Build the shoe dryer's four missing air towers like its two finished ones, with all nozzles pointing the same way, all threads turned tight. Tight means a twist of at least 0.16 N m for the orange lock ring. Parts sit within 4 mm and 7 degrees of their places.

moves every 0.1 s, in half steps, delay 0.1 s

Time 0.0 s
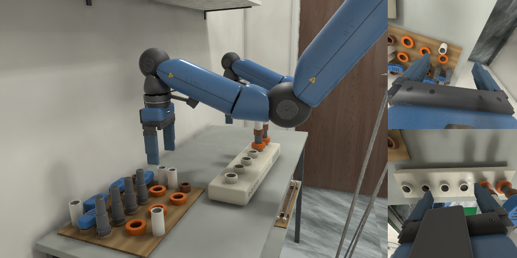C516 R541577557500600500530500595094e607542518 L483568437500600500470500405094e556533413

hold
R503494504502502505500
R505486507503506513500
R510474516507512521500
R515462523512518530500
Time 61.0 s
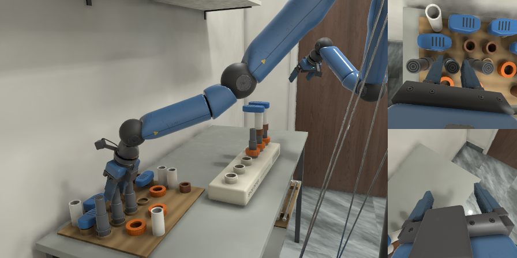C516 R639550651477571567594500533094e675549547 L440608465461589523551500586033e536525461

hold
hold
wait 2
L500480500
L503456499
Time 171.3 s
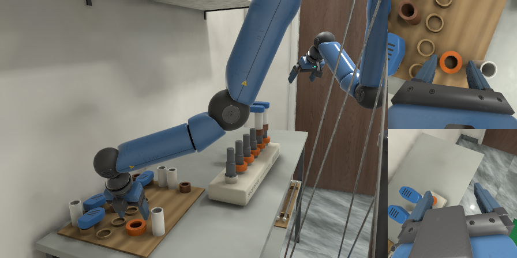C516 R624545602486571569598500520094e646544494 L458620454510589544598500478065e526538428

L498546499
L498544499
L500528500
hold
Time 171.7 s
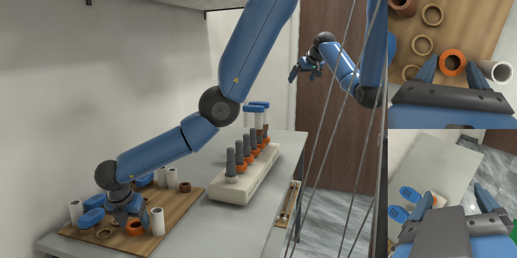C516 R624545602486571569598500520094e646544494 L457628454511589544598499478065e519535428

hold
L501500498500500500485
hold
hold
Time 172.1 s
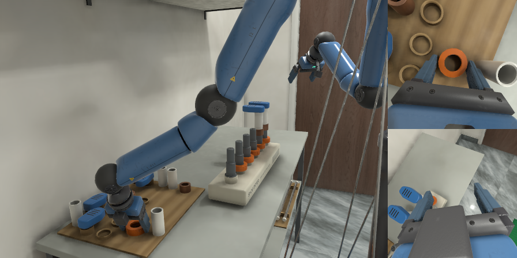C516 R624545602486571569598500520094e646544494 L457630454510589544598500478065e518534428

hold
hold
hold
hold
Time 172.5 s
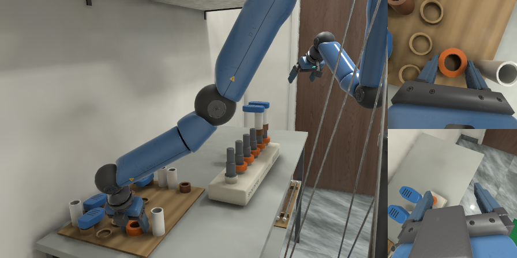C516 R624545602486571569598500520094e646544494 L457631453510589544598499478059e518534428

hold
L499482502
L497462505
L496442516
L497428528
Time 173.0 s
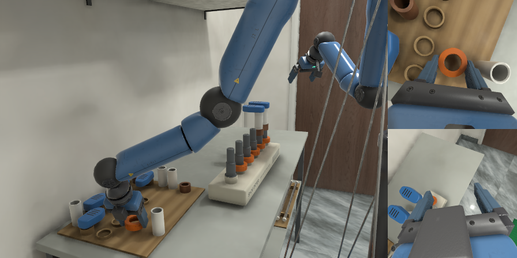C516 R624545602486571569598500520094e646544494 L457625454510589544598500478059e521536428

L511424541500498500500
L527426549500496500500
L548434551
L566440551503498499500
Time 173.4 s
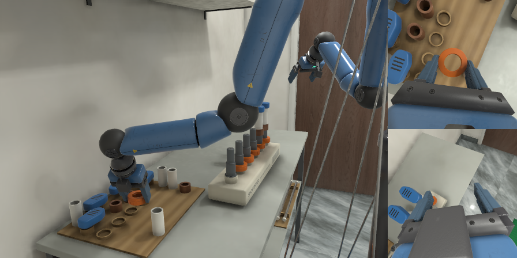C516 R624545602486571569598500520094e646544494 L460609463509590544598500480059e531540430

L576446549503496499500
L582450547501496498500
L583454548501494498500
L583458548501492498500
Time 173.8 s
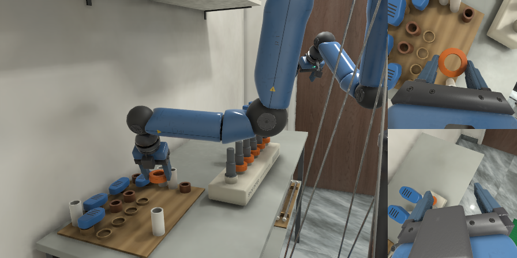C516 R624545602486571569598500520094e646544494 L477597474508589544599500483059e548543430

L583458548501492498500
L583460548503492499500
L584458546503490499500
L584458542501490498500
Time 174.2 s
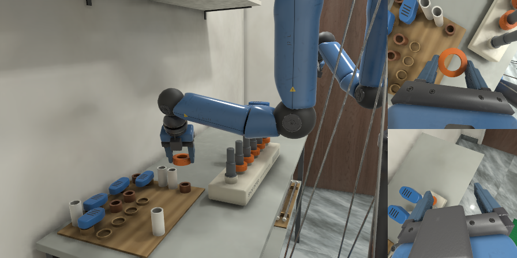C516 R624545602486571569598500520094e646544494 L495588484505589545599500490059e564544426

L586458538500492500500
L589462537500492500500
L590474538503490499500
L590488538503490499500
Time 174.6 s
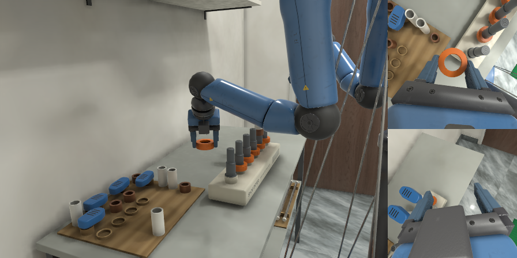C516 R624545602486571569598500520094e646544494 L515579493501589545600500497059e573542417

L581502538501488498500
L567514536501486498500
L547520526501490498500
L530516517500494500500
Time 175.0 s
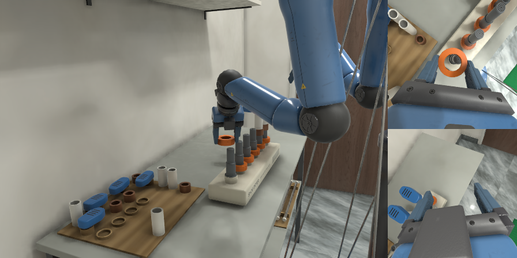C516 R625545602486571569598500520094e646544494 L530580499498589545600500506059e573540406

L513510509500496500500
hold
hold
hold
L502510501
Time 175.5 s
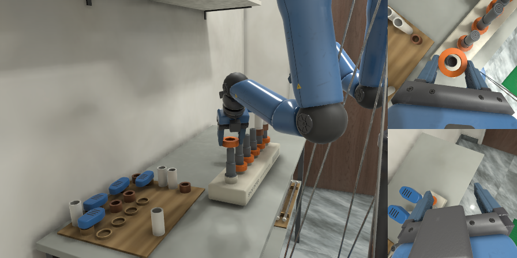C516 R624545602486571569598500520094e646544494 L534582502496589545600500509059e570540404

L502522501
L502530501
L500534500
L500546500
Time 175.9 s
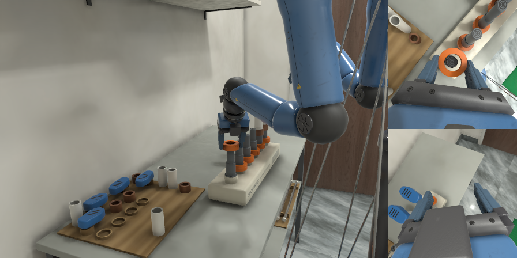C516 R624545602486571569598500520094e646544494 L534586502496589545600500509059e570540403

L501558498
L501554498
L500540500
L500534500
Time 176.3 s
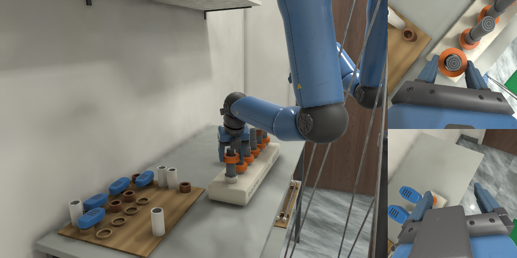C516 R624545602486571569598500520094e646544494 L534598502496589545600500509059e571540403

L500534500
L500538500
L500540500
L500532500
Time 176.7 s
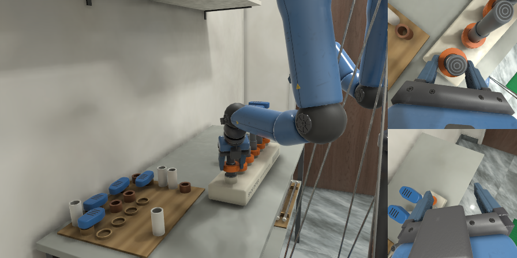C516 R624545602486571569598500520094e646544494 L534606502496589545600500509059e570540404

L500522500
L500510500
hold
hold
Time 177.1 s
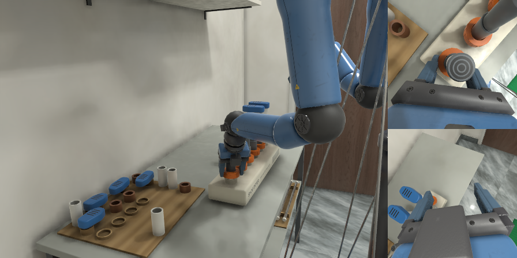C516 R624544602486571569598500520094e646544494 L534611502496589545600500509059e570540405

hold
L500504500498530499500
L500504500500560500500
L500504500499572502500
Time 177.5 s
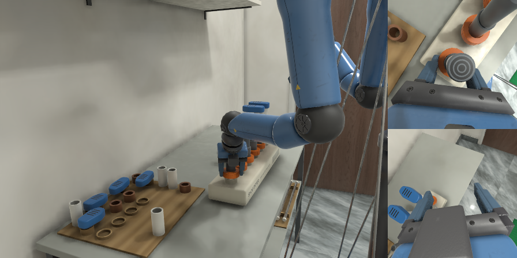C516 R624545602486571569598500520094e646544494 L534611502501589545600499500059e570541406

L499504502499582502500
L499504502499596502500
L499504502499604502500
L499504502500608500500
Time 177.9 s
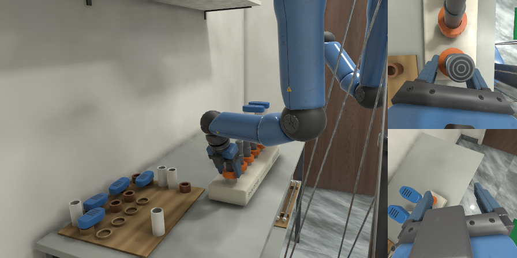C516 R624544602486571569598500520094e646544494 L534611502527589536581500441059e566543419

L499504502502610501500
L499504502502612501500
L499504502502612501500
L499504502502610501511
